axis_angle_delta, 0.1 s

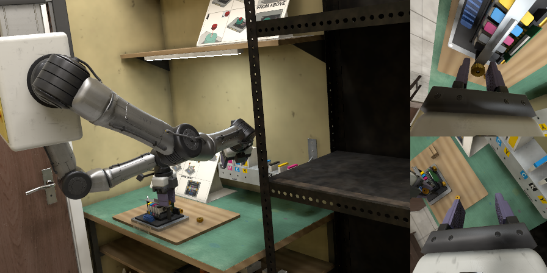R 660 87 246, 15 69 -71, 98 -21 0, 62. L 447 242 106, 0 0 -100, 85 53 0, 34. Base. Camera -185 -1355 678, 45 87 -20, 87 -47 -10

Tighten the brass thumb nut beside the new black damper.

right position: 0.0 0.0 0.0
left position: 0.0 -0.1 0.0; rotation: 0.01 0.00 1.00 25.3; gripper: 1.7
base: 0.0 0.0 0.0
